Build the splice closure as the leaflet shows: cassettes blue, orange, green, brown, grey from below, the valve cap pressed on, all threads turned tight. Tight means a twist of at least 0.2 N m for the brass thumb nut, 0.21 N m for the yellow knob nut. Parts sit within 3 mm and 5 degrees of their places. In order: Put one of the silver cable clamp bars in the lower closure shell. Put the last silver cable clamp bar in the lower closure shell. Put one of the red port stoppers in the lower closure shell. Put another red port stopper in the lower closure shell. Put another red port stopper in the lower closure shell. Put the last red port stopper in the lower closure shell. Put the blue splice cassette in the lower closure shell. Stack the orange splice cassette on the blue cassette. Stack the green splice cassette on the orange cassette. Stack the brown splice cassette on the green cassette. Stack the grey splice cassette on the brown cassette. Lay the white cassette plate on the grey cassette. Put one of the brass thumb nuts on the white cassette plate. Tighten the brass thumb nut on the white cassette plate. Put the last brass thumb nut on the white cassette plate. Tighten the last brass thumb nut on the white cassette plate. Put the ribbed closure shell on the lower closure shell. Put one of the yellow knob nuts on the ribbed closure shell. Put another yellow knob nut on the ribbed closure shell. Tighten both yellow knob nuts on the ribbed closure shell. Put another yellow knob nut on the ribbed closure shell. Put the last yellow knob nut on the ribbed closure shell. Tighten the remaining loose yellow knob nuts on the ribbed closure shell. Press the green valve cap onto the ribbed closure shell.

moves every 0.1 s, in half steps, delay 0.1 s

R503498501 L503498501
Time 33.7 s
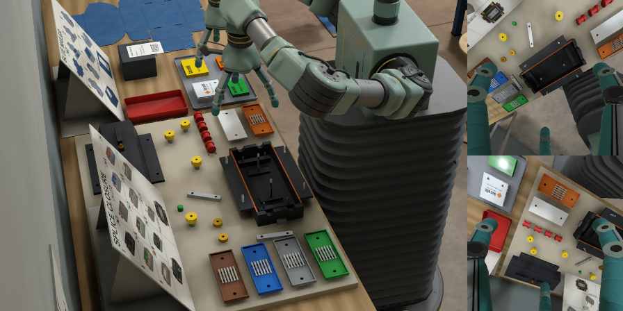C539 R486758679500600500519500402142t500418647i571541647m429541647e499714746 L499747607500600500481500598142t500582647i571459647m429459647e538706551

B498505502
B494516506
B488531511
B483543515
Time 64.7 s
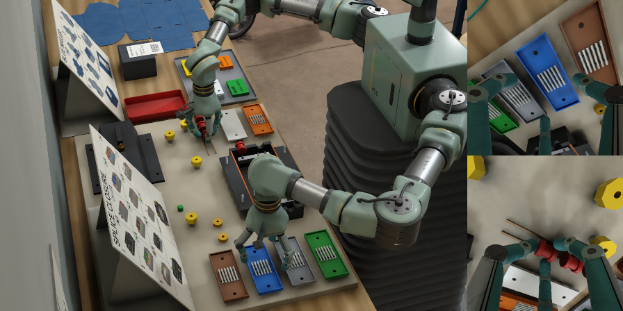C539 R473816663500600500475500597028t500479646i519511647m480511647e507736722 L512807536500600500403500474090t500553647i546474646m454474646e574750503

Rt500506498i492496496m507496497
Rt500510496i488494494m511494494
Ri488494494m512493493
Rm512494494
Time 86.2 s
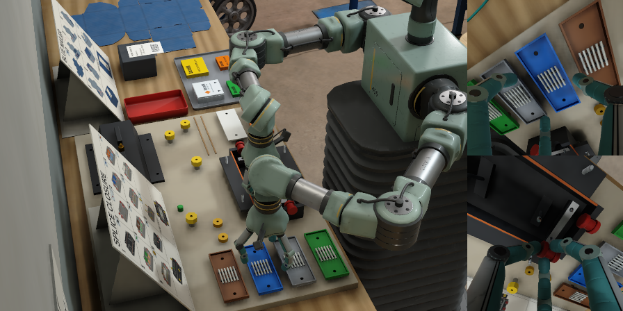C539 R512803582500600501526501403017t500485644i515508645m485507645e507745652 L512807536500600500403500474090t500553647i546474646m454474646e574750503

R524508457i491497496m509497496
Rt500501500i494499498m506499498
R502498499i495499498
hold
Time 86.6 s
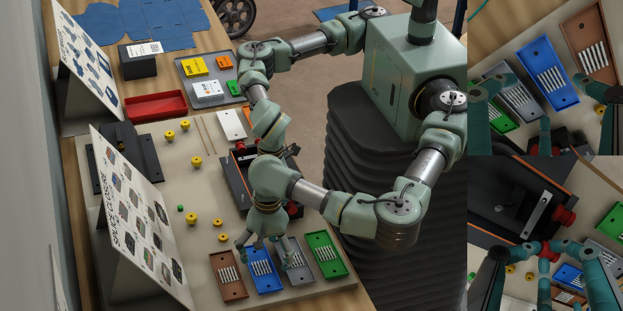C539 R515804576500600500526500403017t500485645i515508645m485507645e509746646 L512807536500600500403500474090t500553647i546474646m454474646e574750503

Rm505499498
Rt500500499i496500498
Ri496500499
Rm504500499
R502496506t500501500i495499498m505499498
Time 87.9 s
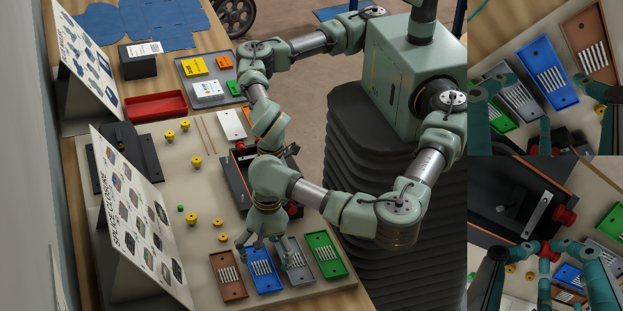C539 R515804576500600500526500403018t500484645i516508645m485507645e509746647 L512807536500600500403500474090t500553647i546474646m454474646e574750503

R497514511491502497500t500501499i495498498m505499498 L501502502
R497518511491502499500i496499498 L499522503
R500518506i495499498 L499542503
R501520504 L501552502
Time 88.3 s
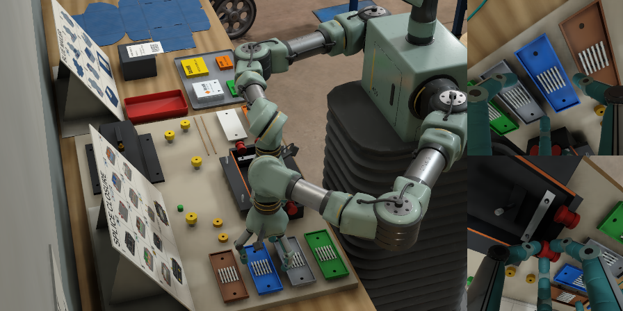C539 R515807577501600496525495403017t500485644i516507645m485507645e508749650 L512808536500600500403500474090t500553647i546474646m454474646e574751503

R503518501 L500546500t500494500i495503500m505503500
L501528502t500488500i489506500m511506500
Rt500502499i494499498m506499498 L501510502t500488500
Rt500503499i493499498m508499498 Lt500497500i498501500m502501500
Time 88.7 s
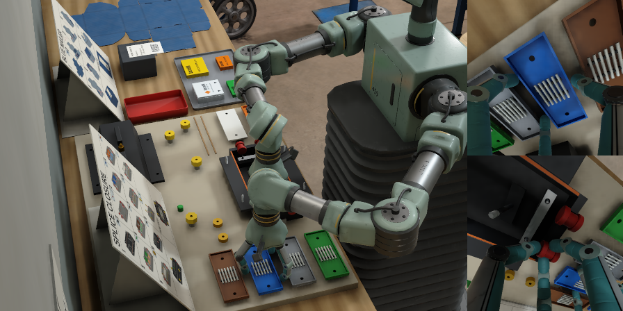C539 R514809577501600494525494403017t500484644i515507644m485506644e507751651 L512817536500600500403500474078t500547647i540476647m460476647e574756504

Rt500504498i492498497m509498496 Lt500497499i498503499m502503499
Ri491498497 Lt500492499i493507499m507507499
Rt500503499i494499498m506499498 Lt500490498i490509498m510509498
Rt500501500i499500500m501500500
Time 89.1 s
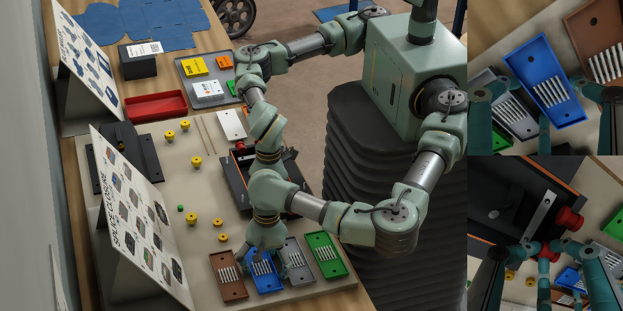C539 R515809577501600494525494403016t500485644i515507644m485506644e507751651 L512817536500600500403500474074t500547647i538477646m462477646e574756504

Rt500498500i501501500m499501500 Lt500486498i490509498m509509498
Rt500497500i502501500m497501500 Li494508498m506509498
Rt500496500i504502501m496502501 Lt500487498i495509498m506510498
Rt500494501i506504502m494504502
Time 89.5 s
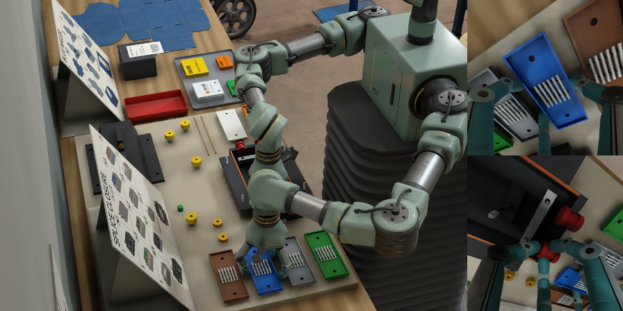C539 R514809577501600494525494403018t500482644i516507643m484506643e507751651 L511817536500600500403500474070t500547646i534478646m466478646e574756504

Rt500493501i509507503m491507503
Rt500493502i511509504m490509504 Li496510499m505511498
Ri512510504m488510504
Rt500497501i513509505m489510505
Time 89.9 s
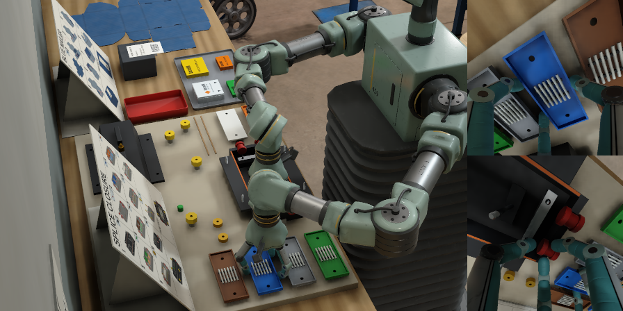C539 R514809577501600494525494403030t500475646i519510644m481510644e507751651 L511817536500600500403500474070t500547646i534479646m465478646e574756504

R503500503t500497501i512509504m489509504 Lt500486498i497510498m504511498
R501482504t500496501i511508504m490508504
R502462514502496499500i510507504m491507503 L501492502
R500448542502484499500t500497501i500500501m497502502 L503478501i498510499m503511499
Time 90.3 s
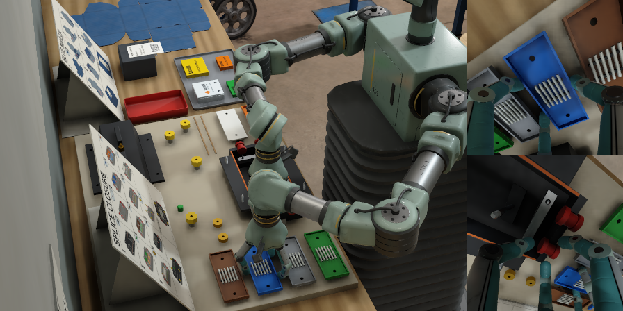C539 R514808577501600495525495403049t500472647i531519648m471518648e507749651 L511817536500600500403500474070t500548646i534479646m465479646e574756504

R501444577500470500500t500499500i494495499m504496499 L503460510
R502452615500454500500t500501500i492494498m507495498 L504440532
R501458638503444501500m506495498 L504426561
R500466649503438501500 L507418592
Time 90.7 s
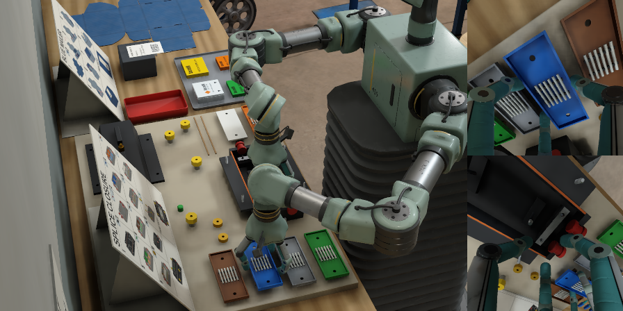C539 R514799591502600495544495410044t500471647i526515647m474516647e502742667 L512810538500600500403500474070t500548647i535479646m465479646e572751504

R500474651503438501500 L509418612
R500480651503438501500 L510428629
R501488652504438501500 L511444637e423486557
R501492652504436501500 L513466645500500500500
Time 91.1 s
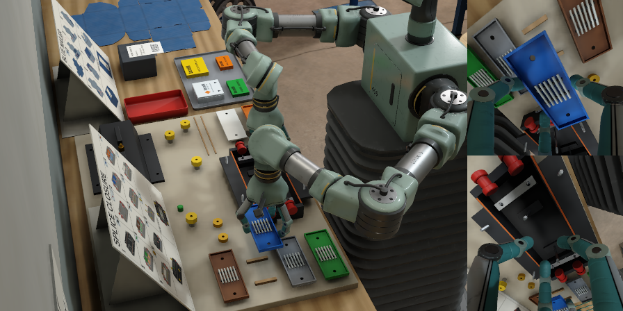C539 R514794618502600497574497433041t500472647i525514647m475514647e500737692 L513797558500600500403500474070t500548647i535479646m465479646e561746512

R501500652502436499500t500494500i504502500m496503500 L512484647
R501504652502438499500t500486500i512507500m488507500 L512498649
R501514652503438501500t500479500i518511500m481511500 L511506650
R502524648503438501500t500481500i518510500m482510500 L512514647
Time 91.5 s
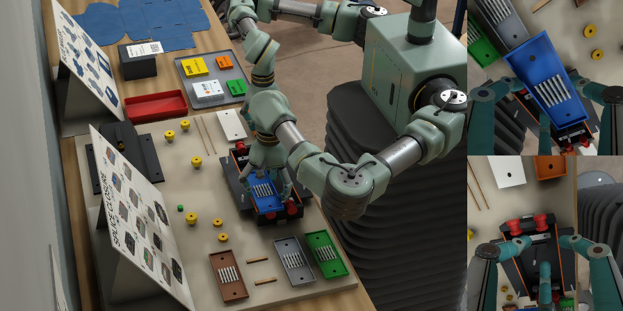C539 R514795645502600499594498467057t500463647i531518647m469518647e506734719 L515794585500600500403500474070t500548647i535479646m465479646e547747527

R503536646501436502500 L513518636
R501546640501438502500 L509516612
R501548632501442504500 L508512581
R501540606501452502500 L505506542
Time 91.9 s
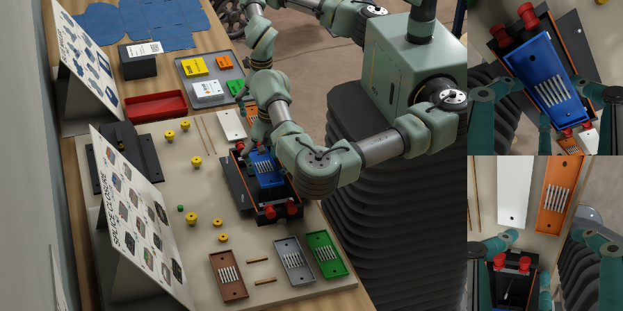C539 R514801669501600499600499500088t500448647i545526647m455526647e516736739 L516797606500600499403500474070t500548647i535479646m465479646e538750541

R503528577503464501500 L504502513
R504514539503478501500
hold
hold
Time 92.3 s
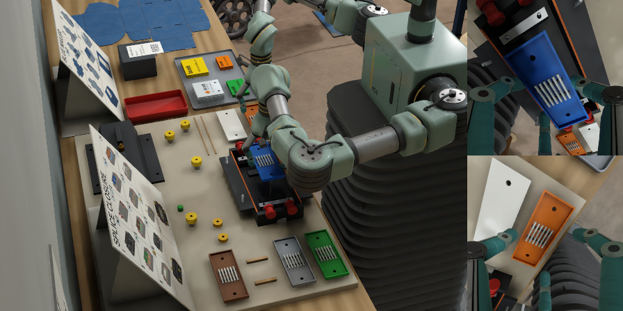C539 R514807685500600500597500525090t500447647i546526647m454526647e528740753 L517799612500600500403500474070t500548647i535479646m465479646e536751545

hold
hold
hold
hold
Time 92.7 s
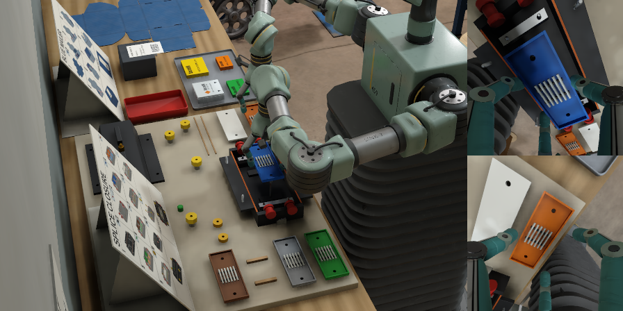C539 R514807685500600500597500526090t500447647i546526647m454526647e528740753 L517799612500600500403500474070t500548647i535479646m465479646e536751545

R501496496
L503498497
hold
L503498497
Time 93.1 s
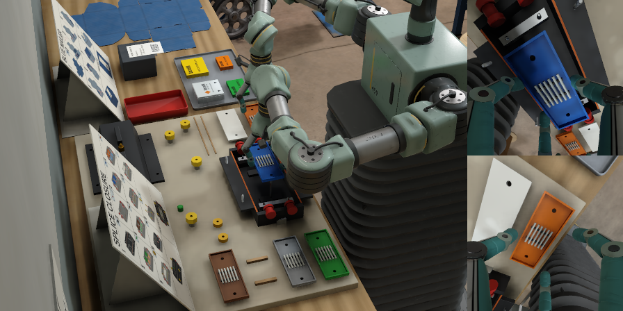C539 R514807685500600500597500526090t500447647i546526647m454526647e527740753 L517799611500600500403500474070t500548647i535479646m465479646e536751545

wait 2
L503502497
L501506497e499514504
Re497494497 L501510497
L502510499
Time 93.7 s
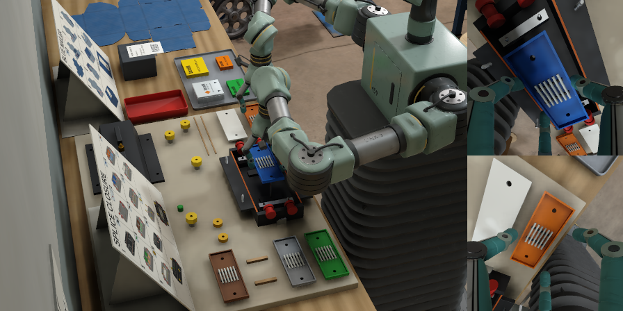C539 R514807685500600500597500526090t500447647i546526647m454526647e527740753 L517800611500600500403500474070t500548647i535479646m465479646e536753545

L502508499
hold
hold
L501498497
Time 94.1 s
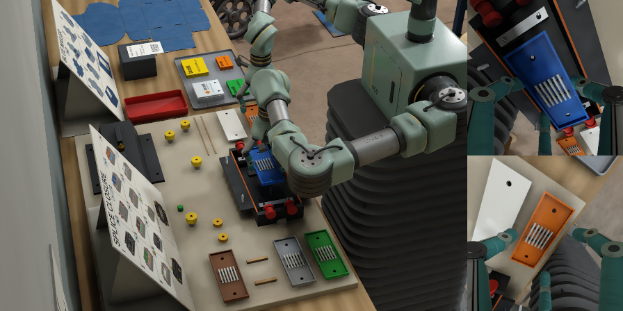C539 R514807685500600500597500526090t500447647i546526647m454526647e527739753 L517801611500600500403500474070t500548647i535479646m465479646e536753545

L503500497
L505500496
hold
L504500501
L503508501
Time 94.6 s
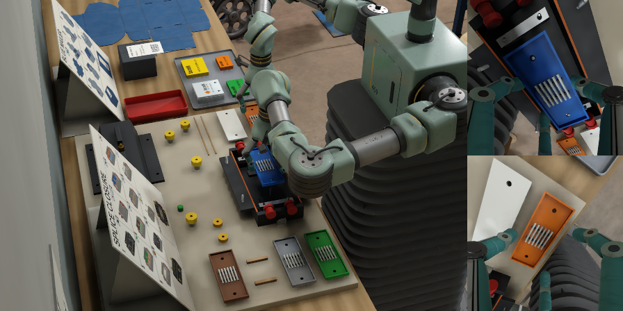C539 R514807685500600500597500526090t500447647i546526647m454526647e527739753 L517802611500600500403500474070t500548647i535479646m465479646e536754545

R504502499 L502520499
R503520497 L502532499
R503542495 L501542497
R503552495 L502546499
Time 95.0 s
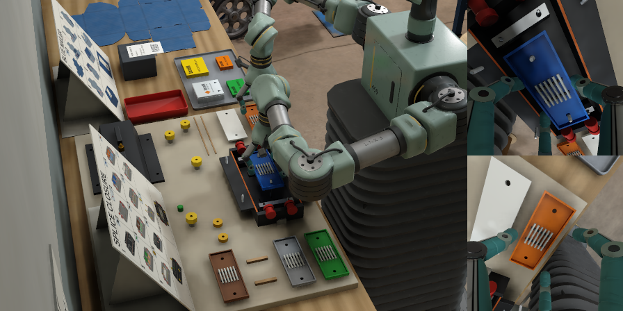C539 R514809684500600500597500526090t500447647i546526647m454526647e527739753 L517806611500600500403500474070t500548647i535480646m465479646e536756545

R503548497t500504500i497498500m503498500 L502546499
R504530499t500511500i490495500m510494500 L502540499
Rt500511500i490495500 L504532499
Rt500511500i490494500m510494500 L504518499
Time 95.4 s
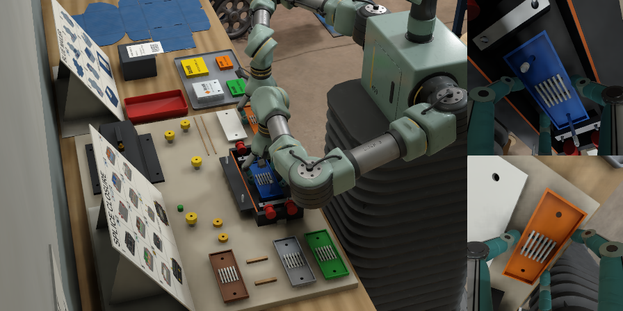C539 R514817684500600500597500526079t500453647i541524647m459524647e526744751 L517814611500600500403500474070t500548647i535480646m465479646e537762545

Rt500503499i498497499m502498499 L504506499t500489499i498505500m504506499
Rt500507498i495494498m506494498 Lt500496500i500502500m501503500
Rt500511497i491492497m509492497 Lt500501500i501500500m499500500
R501498497 Lt500502500i502499500m498499500
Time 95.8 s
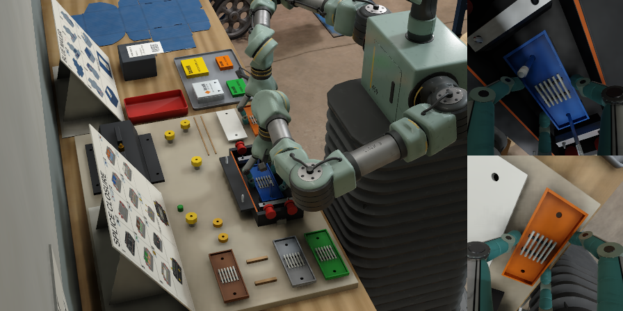C539 R514817684500600500597500526073t500453647i537523646m463523646e526744752 L517816611500600500403500474072t500549647i535479647m465479647e538763545

Rt500514498i490491498m509491498 Lt500503500i503499500m497499500
Ri494491498m508490498 Lt500504500i504498500m496498500
Rt500513498m507489498 Lt500506500i510495500m490495500
Lt500503500m492496500
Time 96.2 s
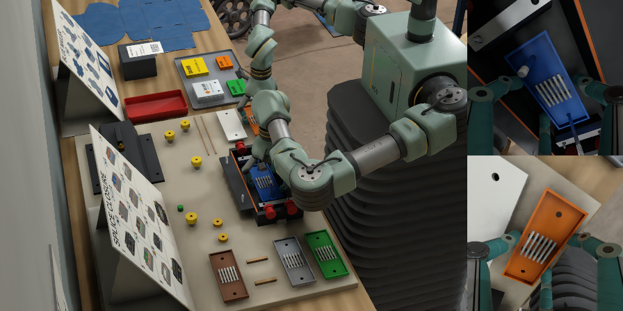C539 R514817684500600500597500526071t500454646i535522646m465523646e526744751 L517816611500600500403500474079t500553647i538477646m462477647e538763545

Ri495490499m506489499 Lt500499500
hold
R502494499 L501494497
R502482499 L502478499
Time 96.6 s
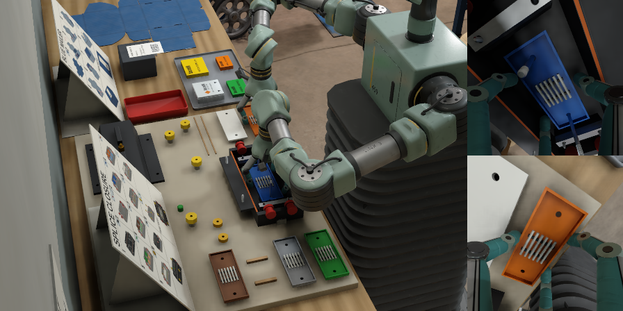C539 R514817684500600500597500526071t500453646i535522646m465522646e526744751 L517816611500600500403500474090t500553647i546474647m455474647e538763545

R503466495i496490498m505489498 L502458499
R503448476 L502444499
R505436448 L504440499
R506430417i497491499m504489498e442462428 L504440499
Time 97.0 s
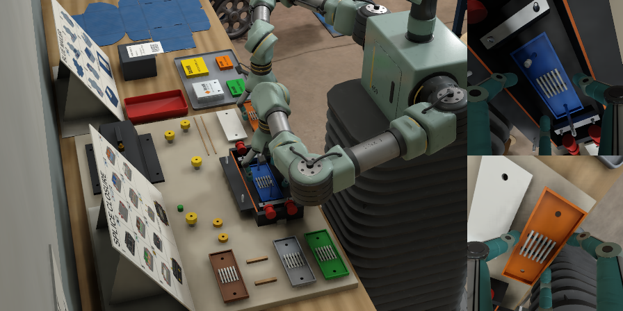C539 R514810680500600500597500526071t500453647i535521646m464522646e523740749 L517808611500600500403500474090t500553647i546473646m455474647e537758545

R506432391e429454398 L506442492
R507442374 L519454465
R507452366 L536468432
R509470361 L556486397
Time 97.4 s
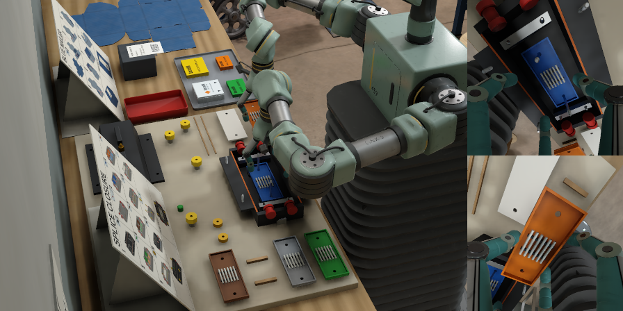C539 R514800660500600500597500526071t500452647i535521646m464521646e510733729 L519800606500600500403500474090t500553647i546473646m455474647e538752540

R508484357 L570498374e578508386
R510494357 L575506362e599512373
R509498359498502501500 L576508359e615512377
R509498361 L577512361
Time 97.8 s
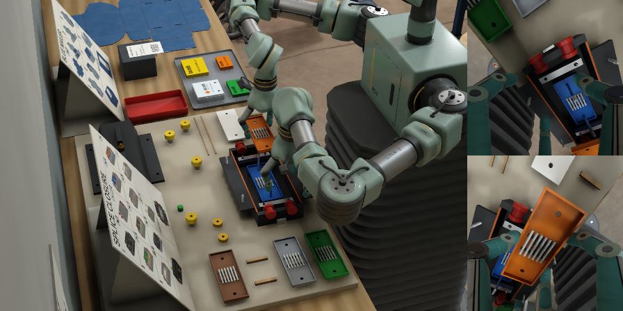C539 R515798637500600501597499526071t500452647i535521646m464521646e503732709 L530800586499600500403499474090t500553647i546473646m455474647e549753524

R507498368 L577514363
R508502389 L576522366
R506502419 L571524369
R503500455 L560524389
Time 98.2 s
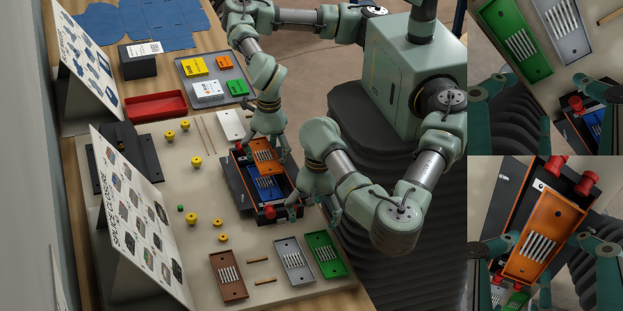C539 R516798613500600501597500525071t500452647i535521646m464521646e501733681 L544804558500600501403500474090t500553647i546473646m455474647e582754499

L546518419
R500496500 L528510456
hold
hold
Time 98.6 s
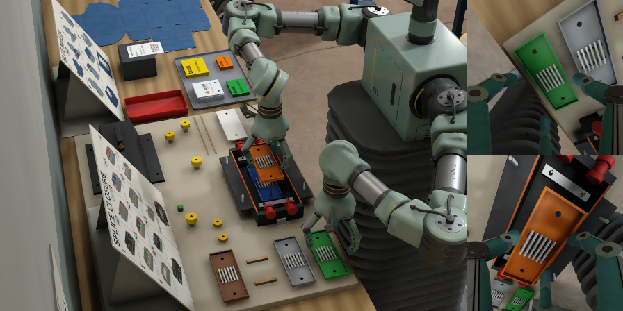C539 R516798610500600500597500525071t500452647i535521646m464521646e501733679 L551807547500600500403500474090t500553647i546473646m455474647e597753494

hold
hold
hold
hold
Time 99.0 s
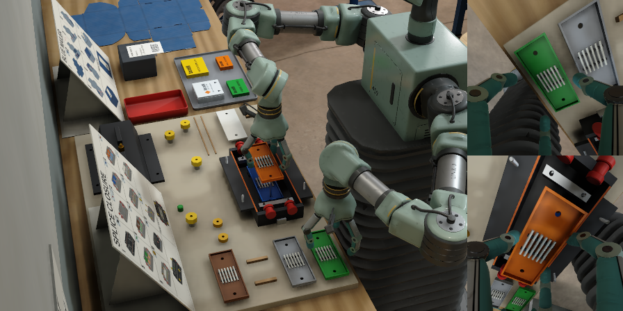C539 R516798610500600500597500525071t500452647i535521646m464521646e501733679 L551807546500600500403500474090t500553647i546473646m455474647e597753494

R502498506
L500496506
hold
R501498504
L501498502
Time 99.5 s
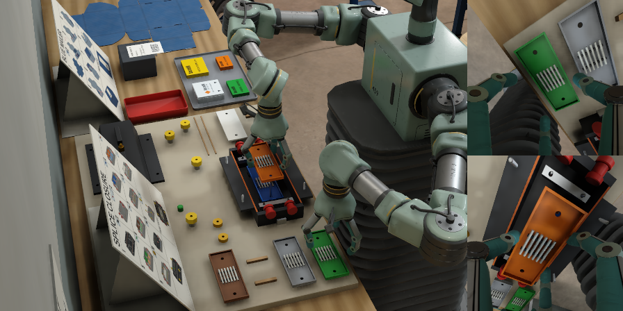C539 R516798611500600500597500525071t500452647i535521646m464521646e501733679 L550807547500600500403500474090t500553647i546473646m455474647e596753494

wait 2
R503504503
R503508503
R503512503501498502500
R503512503
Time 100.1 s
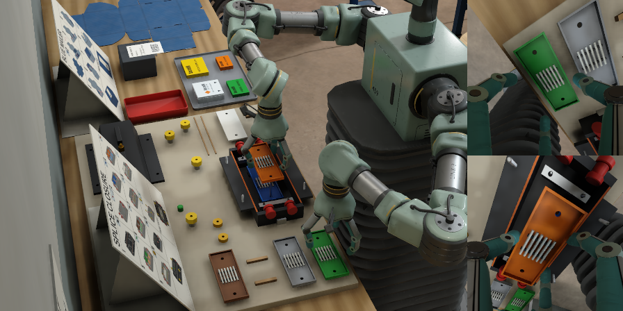C539 R516799611500600500597500525071t500452647i535521646m464521646e501734679 L550807547500600500403500474090t500553647i546473646m455474647e596753494

R501508504
R501504504
R499500504
R501500502
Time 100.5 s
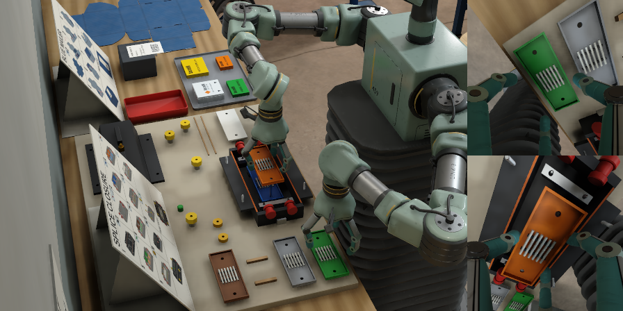C539 R516801611499600500597501526071t500452647i535521646m464521646e501735679 L550807547500600500403500474090t500553647i546473646m455474647e596753494

R502500499
hold
R505500503
R504502505 L501500502
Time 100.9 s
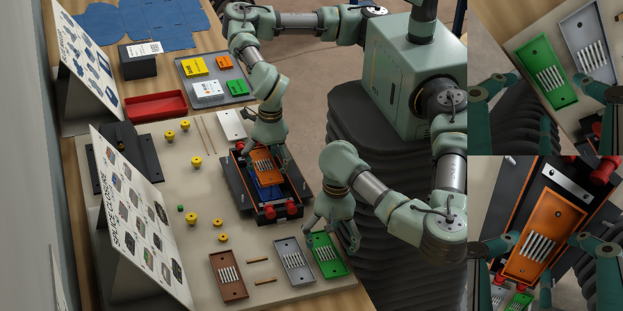C539 R516802611499600500597501526071t500452647i535521646m464521646e501735679 L550807547500600500403500474090t500553647i546473646m455474647e596753494

R504512505 L501520502
R501524504 L500542500
R501540502 L501554497
R501548502i498490499 L499548498t500496500i496502500m504502500
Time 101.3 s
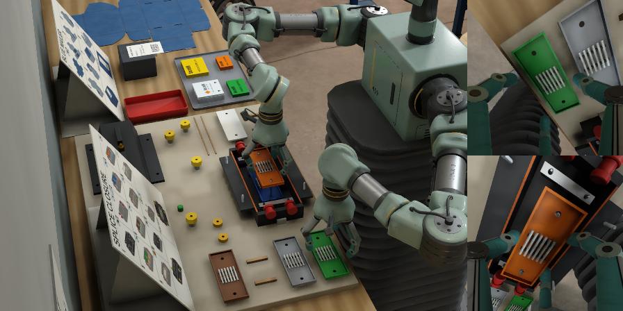C539 R517805611499600500597501526071t500452647i535521646m464521646e500738679 L550812547500600500403500474090t500553647i546473646m455474647e597756494

R501548502 L500530500t500488500i490506500m510506500
R501540502 Lt500488500i490506500m510506500
R501524502 Lt500489500i490506500m509506500
Rt500511499i497495499m504494499 L503498503t500498499i498503499m502503499
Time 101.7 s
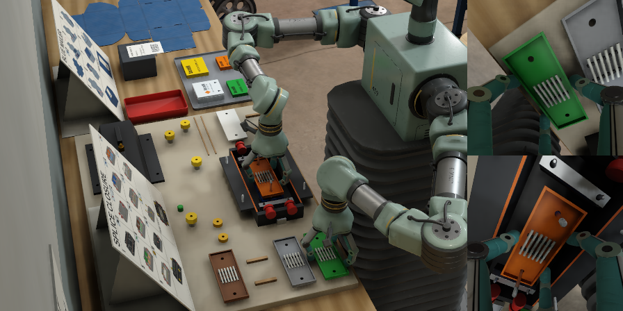C539 R516813611499600500597500526071t500452647i536521646m464521646e500742678 L550817546500600500403500474077t500547647i540476647m461476647e597758495

Rt500504500i499498500m501497500 Lt500493499i495506499m506506499
Rt500499500i501500500m499500500 Lt500490498i491508498m510508498
Rt500498500i502501500m498501500 Lt500489498i492507498m509508498
Rt500497500i504501500m497501500 Lt500485498i490509498m510509498
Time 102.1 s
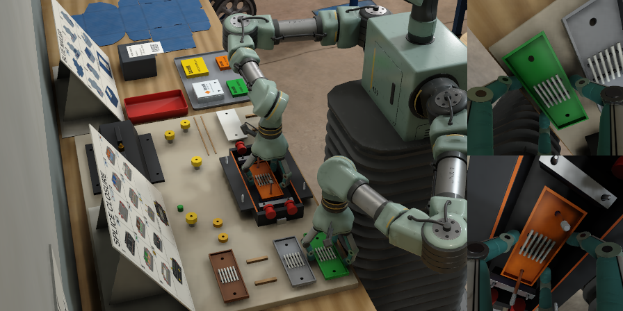C539 R517814611499600500597501526074t500450647i536522647m464522646e500743678 L550817546500600500403500474071t500547647i535478646m465478646e597758495

Rt500496500i505502500m496502500 Li494509498m505509498
Rt500494500i510505500m490505500 Lt500487498
Rt500497500m492504500 Li495510499m504510499
Rt500501500i505503500
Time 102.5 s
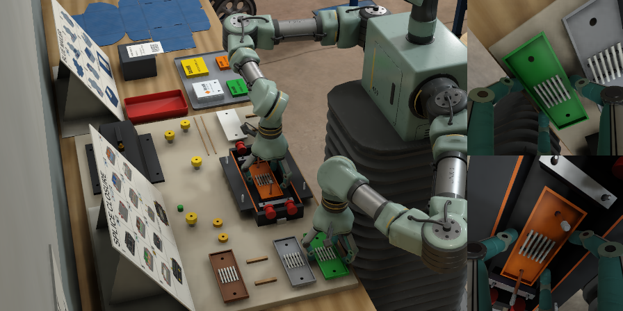C539 R516814611499600500597501526087t500445647i543525647m457525647e500743678 L550817546500600500403500474069t500547647i534478646m467478646e597758495

Li496511499m503510499
R503496503 L501494502
R503480503 L501482502
R503464501 L500466506
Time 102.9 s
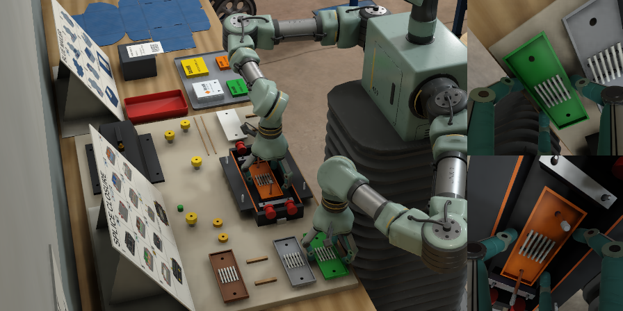C539 R517814611499600500597501526090t500447647i546527647m454527646e500743678 L550817546500600500403500474069t500548647i534479646m467479646e597758495

R501450502 L491448524i497510498m502510498
R501446502 L479436548
R501446504 L463430576i498511498
R500450508 L452432596
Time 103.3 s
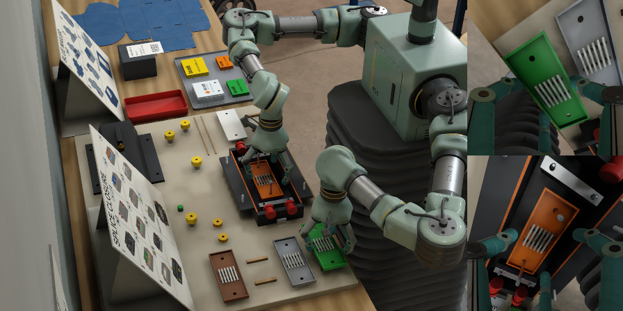C539 R517806611499600500597501526090t500447647i546527647m454527646e500737679 L548808551500600500403500474069t500548647i534479646m466480646e588755497

R490460536 L442442612
R478470572 L441454621
R465486611 L440470625
R458498636 L439484628
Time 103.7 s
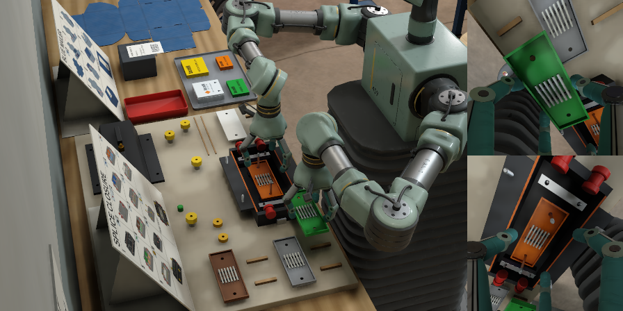C539 R515800616499600500597501526090t500447647i546527647m454527646e500733685 L539800568500600500403500474069t500548647i535480646m467480646e569752506

R454506648499500498500 L437494628
R454510650 L437498628
R454512648 L438498626
R453514646 L442500618
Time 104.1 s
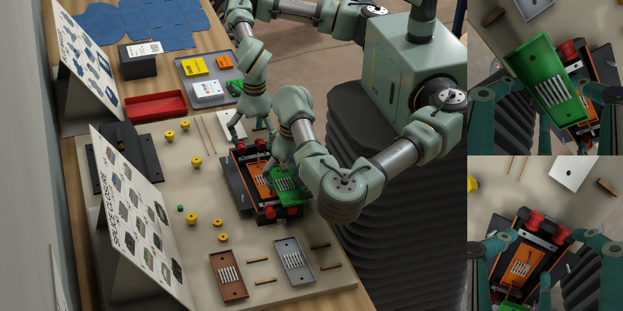C539 R507800641500600499597500526090t500447647i546527647m454527646e504733711 L527798591500600500403500474069t500548647i535480646m467480646e548752525

R453520646 L451500599
R455524639 L464500574
R463524618 L481498541
R475520587 L495498516
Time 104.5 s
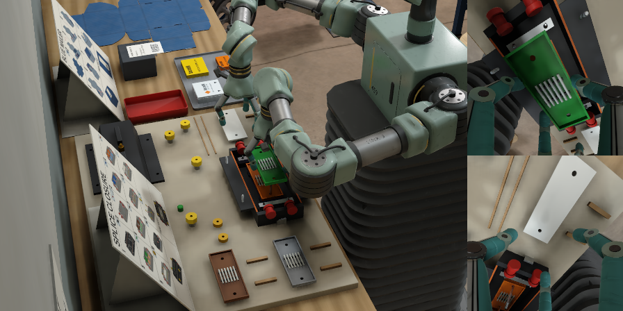C539 R497805671500600499597500526090t500447647i546527647m454527646e517736740 L517798611500600499403500474069t500548647i535480646m467480646e536751545

R486510548
R496504520
hold
hold
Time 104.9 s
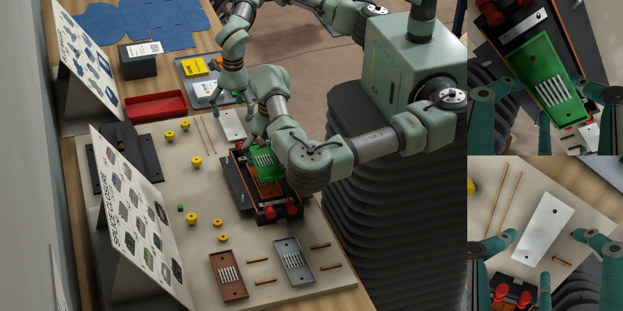C539 R494807680500600499597500526090t500447647i546527647m454527646e520737744 L516799612500600500403500474069t500548647i535480646m467480646e536751545

hold
hold
hold
R503496495 L503498495
R502496493
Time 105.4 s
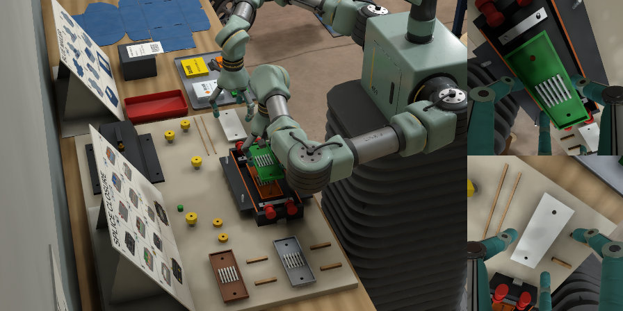C539 R494807680500600500597500526090t500447647i546527647m454527646e520737745 L516799612500600500403500474069t500548647i535480646m467480646e536751545

L503498495
hold
hold
hold
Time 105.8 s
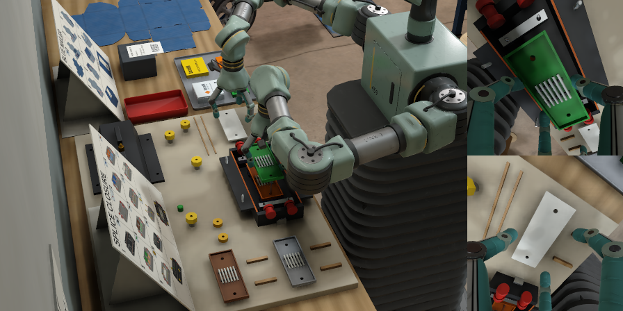C539 R494807679500600500597500526090t500447647i546527647m454527646e520737744 L516799611500600500403500474069t500548647i535480646m467480646e536751545

L504502499499500503500
L505508496497502505500
L505512496
L503512497
L502508499
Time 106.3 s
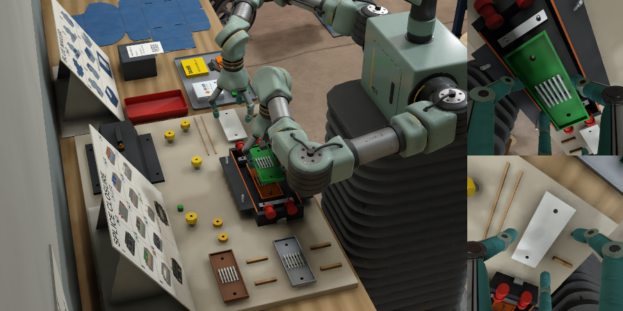C539 R494807679500600500597500526090t500447647i546527647m454527646e520737744 L517800611498600499403498475069t500548647i535480646m467480646e536752545

L503504501
L500500500
L501500497
hold
